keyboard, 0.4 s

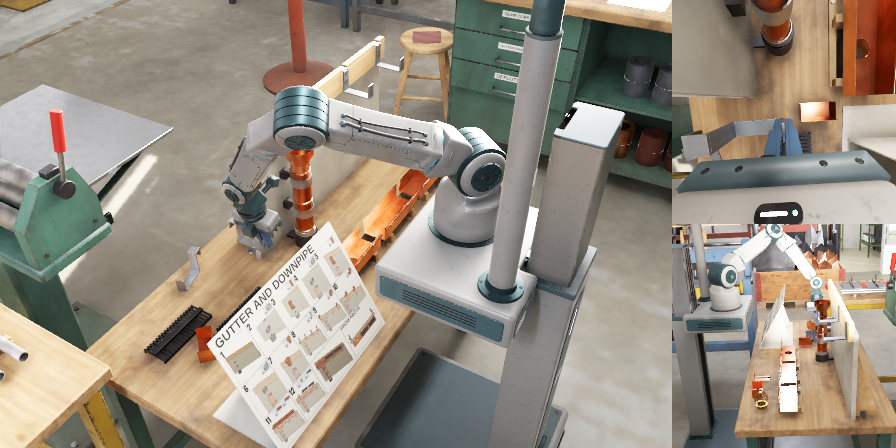R -217 1076 1243, 12 97 23, 87 1 -50, 4. Base. Camera 1211, -2 64 77, 100 4 0

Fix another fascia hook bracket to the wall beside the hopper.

> d68 r65 s16 x3
